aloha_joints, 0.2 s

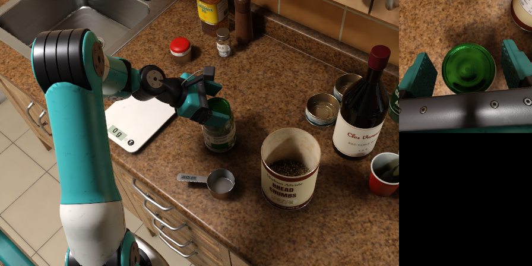R joints -40 33 122 50 10 -115, 664 1 152, 58 -51 -64, -66 -75 0, 85. Torso joints 748. Camera 205 -461 986, 37 44 -82, 64 -76 -12
[-0.697, 0.575, 2.121, 0.878, 0.172, -2.011, 0.90, 0.748]

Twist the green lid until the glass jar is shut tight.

[-0.635, 0.494, 2.138, 0.738, 0.172, -2.135, 0.90, 0.748]
